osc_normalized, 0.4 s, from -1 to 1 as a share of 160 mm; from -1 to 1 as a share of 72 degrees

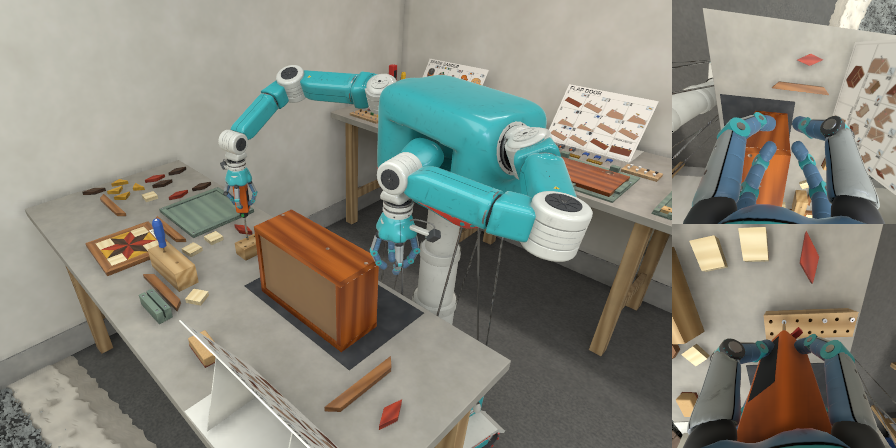R 462 -474 193, -1 0 -100, -82 58 1, 35, tips 0 -23 122, 24 0 122, 0 25 123, -24 0 123. L 384 242 350, 1 0 -100, 46 89 0, 30, tips 0 22 123, 21 0 123, 0 -21 123, -21 0 123. Base. Camera 922 893 967, -44 -73 -52, -85 53 -2

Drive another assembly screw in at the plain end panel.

[-0.003, 0.000, 0.147, 0.000, 0.000, 0.000, 0.68, 0.000, 0.000, 0.000, 0.000, 0.000, 0.000, 0.000, 0.000, 0.000, 0.000, 0.000, 0.000, 0.000, 0.000, 0.000, 0.000, 0.000, 0.000, 0.53, 0.000, 0.000, 0.000, 0.000, 0.000, 0.000, 0.000, 0.000, 0.000, 0.000, 0.000, 0.000, 0.000, 0.000, 0.000]
